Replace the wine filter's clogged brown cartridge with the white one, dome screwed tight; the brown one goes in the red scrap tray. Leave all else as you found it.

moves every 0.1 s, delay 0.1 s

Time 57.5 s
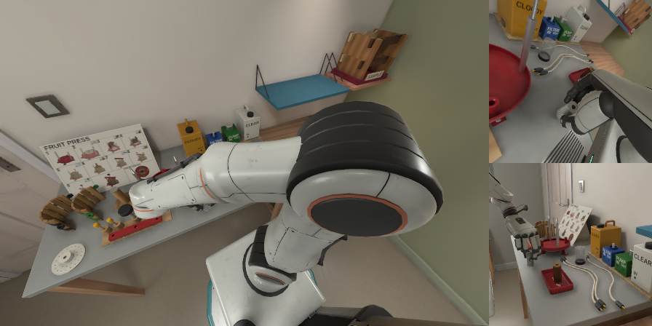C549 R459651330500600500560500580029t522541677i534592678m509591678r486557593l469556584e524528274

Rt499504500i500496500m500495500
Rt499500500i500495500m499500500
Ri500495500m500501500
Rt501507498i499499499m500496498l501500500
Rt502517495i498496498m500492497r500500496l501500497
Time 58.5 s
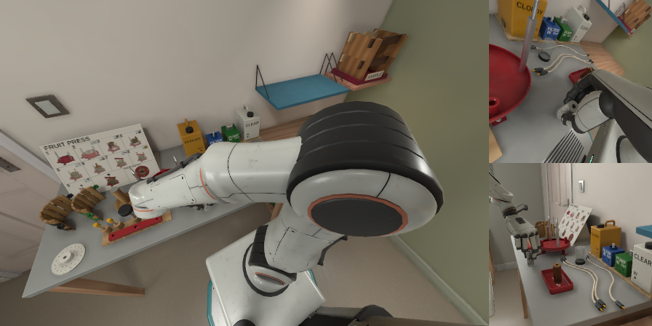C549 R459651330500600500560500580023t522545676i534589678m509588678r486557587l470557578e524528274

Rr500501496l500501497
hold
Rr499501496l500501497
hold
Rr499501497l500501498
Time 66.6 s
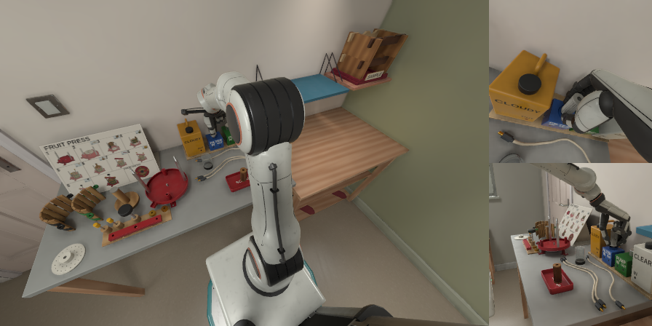C549 R458635426500600501481499598021t523545676i535588677m509587676r486561579l469560572e506534305

R501518497
R501519497
R501520497
R501519497
R501520497
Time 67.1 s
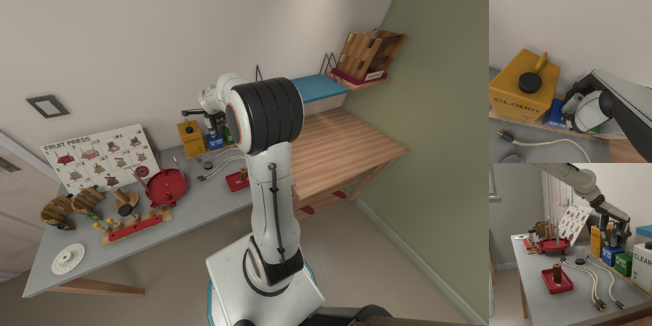C549 R458637426500600502481498598020t523545676i535587677m509586676r486561579l469560572e506534306

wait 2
R501518497
R501516497
R501512497
R501508497
R501505497
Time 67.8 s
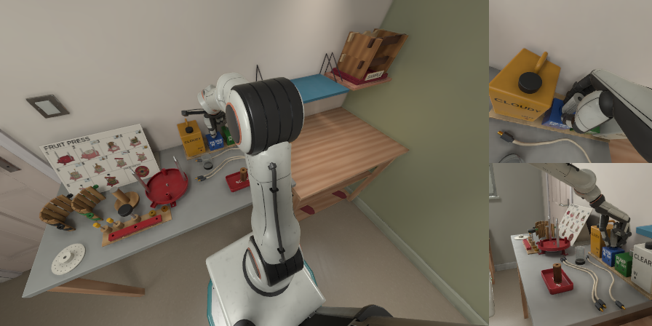C549 R458636426500600501481499598020t523545676i535587677m509586676r486561579l469560572e506534305

R501501497t502528490i497488496m499487496
R501499498t500510498i499496499m500495499
R500498498t500499500i500500499m500500499
R501497498t500498500i500501500m501501499
R500494499t500498500i500501500m500501499
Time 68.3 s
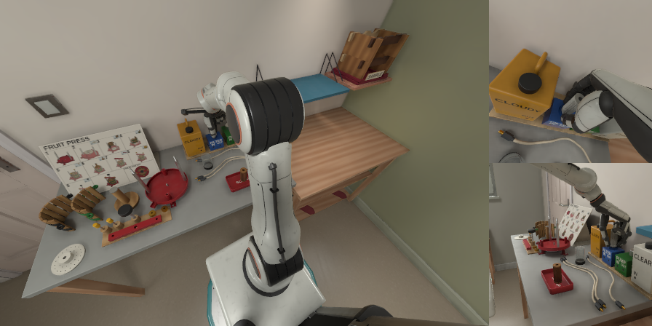C549 R458636425500600500481500598025t523543677i535590678m509589676r486561579l469560572e507534305

R500490500t500498500i500501500m500501500
R500487500t500494500i500505500m500504500r500499502l500499502
R501486500t499489500i500512500m500513501l500500504
R501486500t499490500i499511500m500513501r500497509l500498505
R501489501i499506500m500507501r500498506l501497508
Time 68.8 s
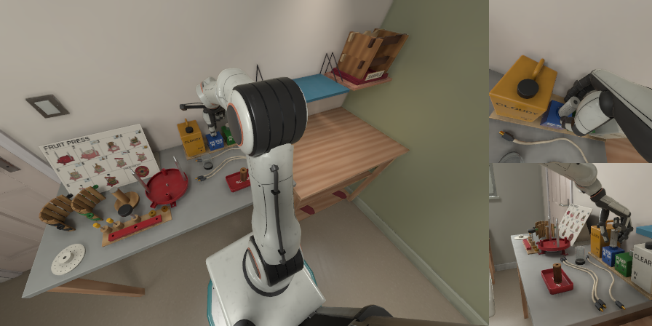C549 R458629426500600500481500598046t522533677i535601678m509601677r486559583l468559576e507533304

R501494500l501498505
R501498499r500498504
R501499499r500498504l501500502
Rr500499504
Rr500500503l500500502
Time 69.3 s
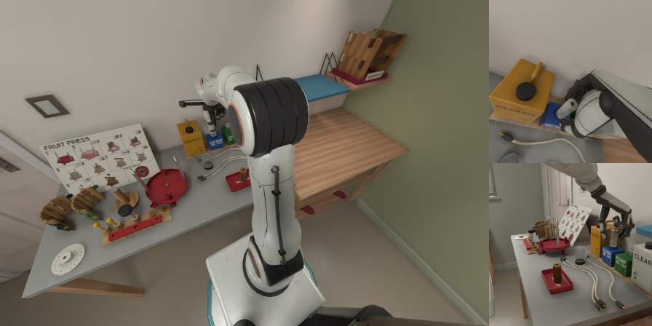C549 R458628426500600500481500598050t521531677i534602678m509602678r486556591l470557582e507533303

Rt500503500i500498500m500498500r500501503l501499502
R501499499t500505500i500496500m500496500
R501498499i500496500m500496500
R501497499t500504500i500496500m500496500
Rt500504500i500496500m500496500
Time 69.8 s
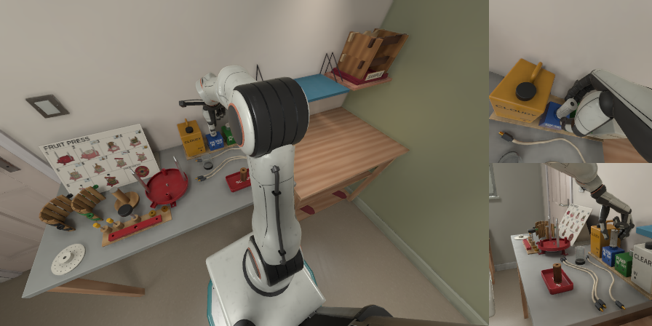C549 R458627426500600500481500598040t521536677i534597678m509597678r486557594l470556584e508533303

Ri500496500m500496500
Rt500504500i500496500m500496500
Rt500504500i500496500m500496500
Rt500504500i499500500m500496500
Rt500504500m500496500
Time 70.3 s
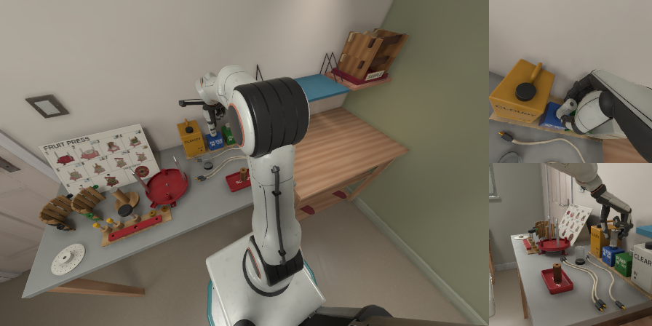C549 R458627426500600500481500598029t522542677i534593678m509591678r486557594l470556584e508533303

Rt500504500m500496500
Rt500504500m500496500
Rt500499500m501500500
Rt501512496i500493498m500495497r500501498l500500499
Rt502526491i499486496m499488494r500500496l500500496
Rt503536485i498481494m499483492r500500496l501500496
Rt503532488i497484495m499486494r500500496l501501496
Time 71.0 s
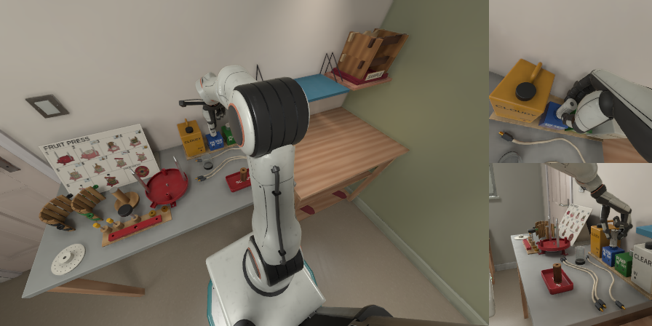C549 R458628426500600500481500598021t522547676i534593677m508586676r486557591l470556582e508533303

R501498499501500501500t502525491i497487496m500490496r500500496l501501496
R502498499501500502500t502522493r500500496
R503498499502500503500r499501496l500501497
R503498498502500504500r499501496l500501497
R503499498502500505500
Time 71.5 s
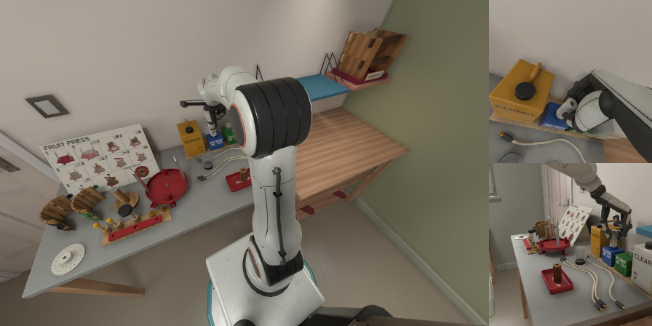C549 R459627426497600502481498598021t522547676i534593677m508586677r486557585l470557576e509532301

R503499499502500504500m500491496r500501497l500501497
R503499499501500503500
R502499499501500503500
Rr500502498l500501499
R501498499
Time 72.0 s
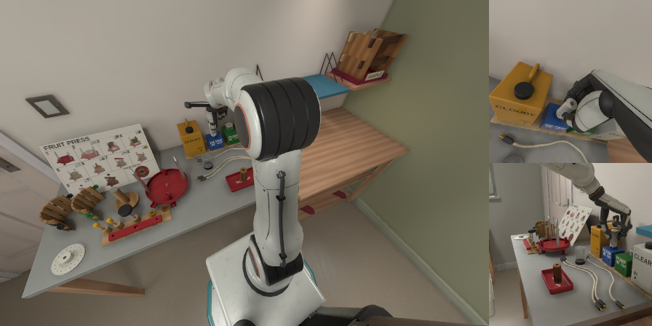C549 R459628426490599504481494598021t522547676i534593677m508586676r486558581l469559573e510532300

hold
Rr499502499
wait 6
R501499499
R501500499
R501503499
R501506499
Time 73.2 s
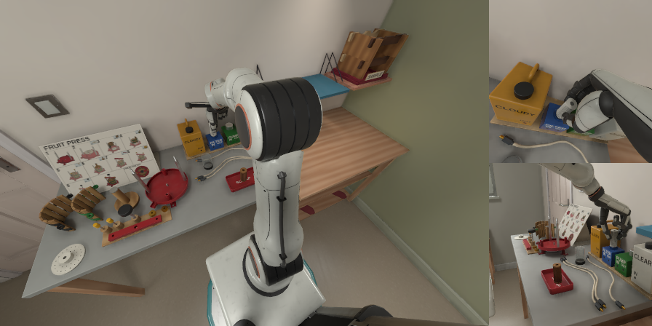C549 R459628426490599504481494598021t522547676i534593677m508586676r486561579l469560572e510532300

R501510499t502525491i498486496
R501514498t503528490i498484496m500489496
R501517498t503532488i497482495m500487495
R501519498t503533487i497482495m500486494
R500520498
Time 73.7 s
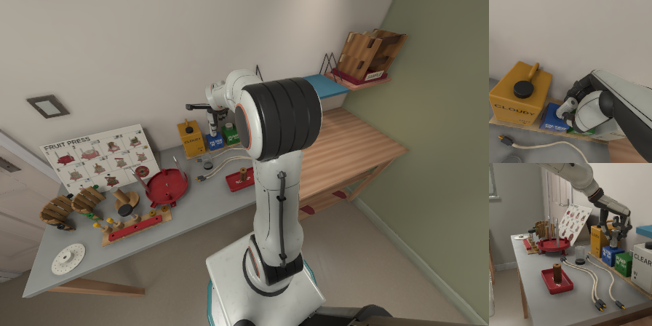C549 R460629426490599506481493598019t522549675i534594678m508585676r486561579l469560572e510532300

R500519498
hold
hold
hold
R500516498498497499500
R500516498498494499500
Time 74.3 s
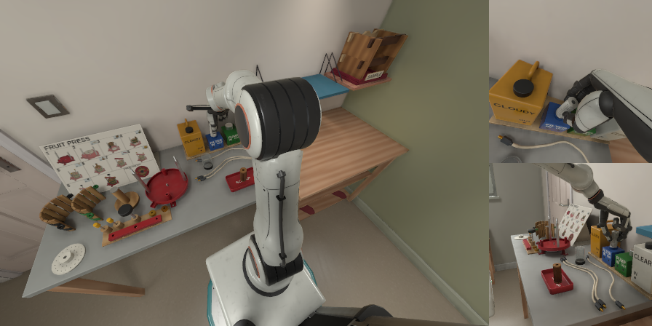C549 R460630426490599505481493598019t522550675i535594678m508586676r486561579l469560572e510532301

R500517498498490500500
R500516499498487500500
R500516499499487499500
R500516499499486500500
R500515499498486500500
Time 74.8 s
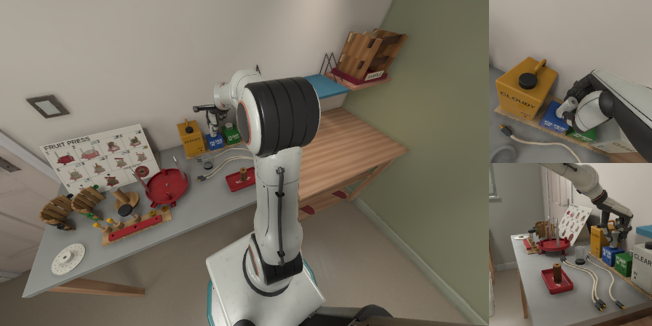C549 R460630426490599503461493592019t522550675i535594678m508585676r486561579l469560572e511533304

R499515499498486500500
R499515499499489500500
R499514498499492500500
hold
hold
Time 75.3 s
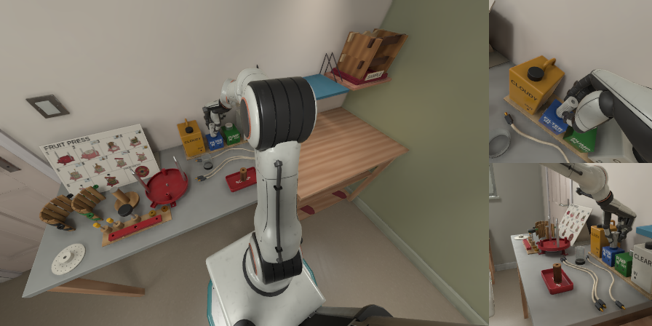C549 R460631427489599501444493582019t523550675i535594678m508585676r486561579l469560572e511534308

hold
R499515498499501500500
R499517498499503500500
R499518497498507499500
R499519497498510499500
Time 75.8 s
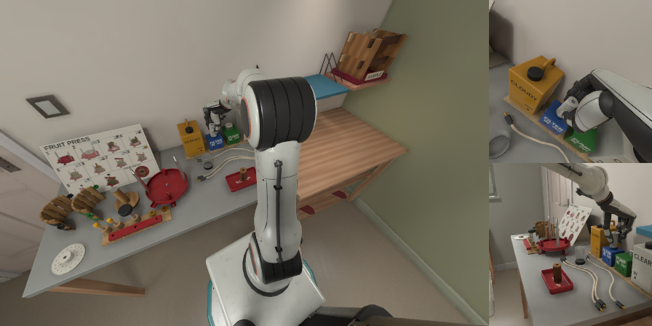C549 R460632427489599501449493585019t522550675i535594678m508585676r486561579l469560572e511534307

R499519496499512499500
R499518496499514499500
R497512496499514499500t508527489i497479493m500492497
R497508496499513499500i497478493m500501501
R497509497499513499500
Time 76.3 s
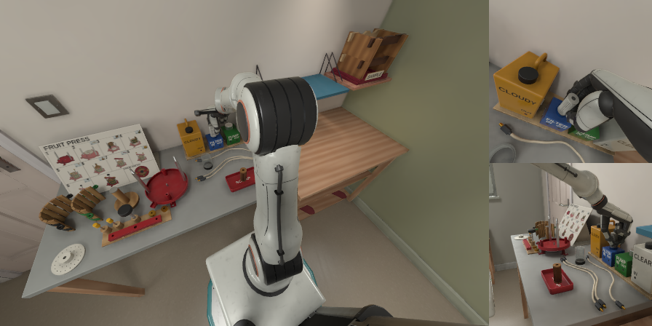C549 R460635426489599503471494595006t514557672i535594678m508574672r486561579l469560572e510533303

R497509497499514499500t513523491
R497510497499513499500t511523491i496481494m500497499
R497510497499511499500
R497510498499509499500
R497509498500506499500
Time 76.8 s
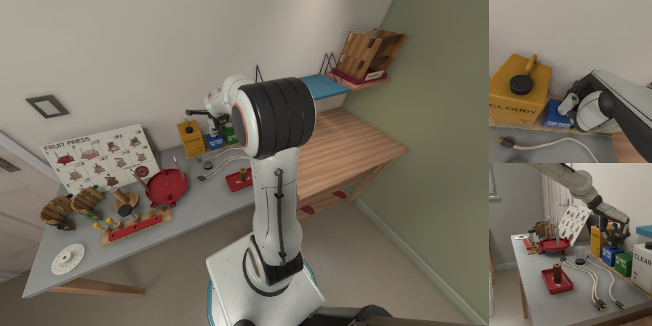C549 R460636426490599506492494600005t513559671i535594678m508576672r486561579l469560572e508532302

hold
R497507498499501500500t512524491i496479494m500493498
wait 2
R497506498t509518494i498485496m499495498
R497504498t503506498i500495499m500498499
R497502498t500499500i500501500m500501500
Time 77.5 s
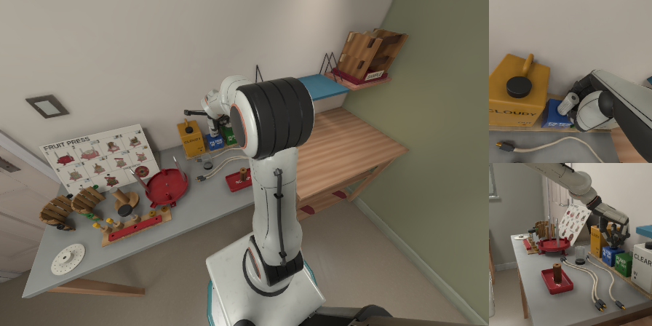C549 R460636426491599506496494600004t512559672i534593678m508575673r486561579l469560572e508532302

R498500498i500501500m500502500
R498498499t501498500i500502500m500502500
R498496499t501498500i500502500m500503500
Rt503491501i500505499m501509501r500499502l500499502
R498496500500499500500t507479504i500510500m501520503l500500504
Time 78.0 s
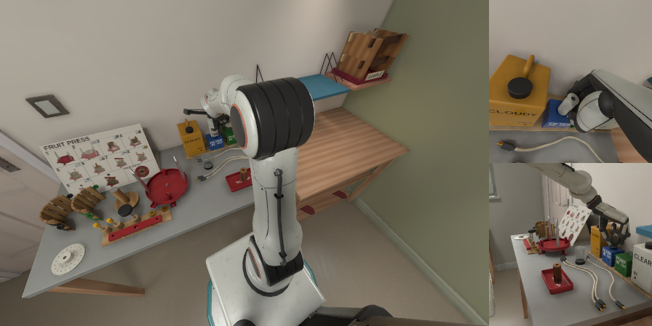C549 R460635425491599505495494600012t511555672i534597678m508579674r486561579l469560573e509532301

R497494500499498499500t510472504i500512500m500525503r500497508l500498505
R498490500499497497500t507480503i499507500m500520503r500498505l501497508
R498482501498495495500t503493501i499501500m500507501r501496506
R497475502497493494500i500497500m500500501r500498505l501499503
R496473501497493496500i500496500l501500502
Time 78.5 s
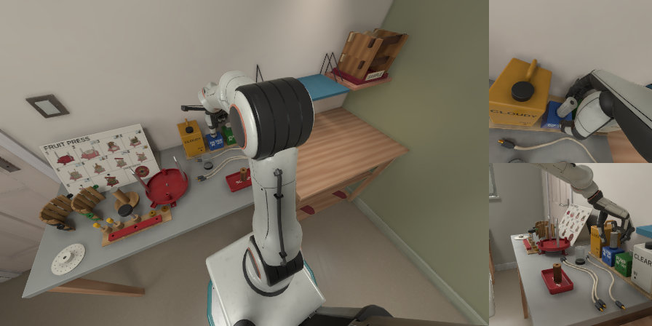C549 R459629426496600503489497599056t521529676i533607678m509605677r486556588l469556582e508532302

R497474500498494497500i500497500m500499500r500500503l501500502
R499479500499496499500i500498500m500499500r500501502
R500486500500498500500r500501502l501499502
Rr500501502
R501498499
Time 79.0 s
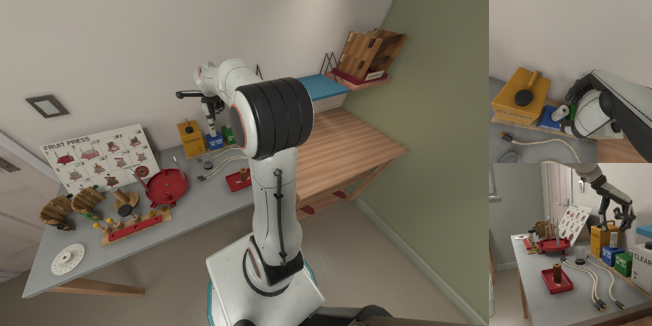C549 R458618426500600500481500598052t521530676i534603678m509603678r486557593l470555584e508532301

hold
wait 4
R501500499
hold
hold
R501499500
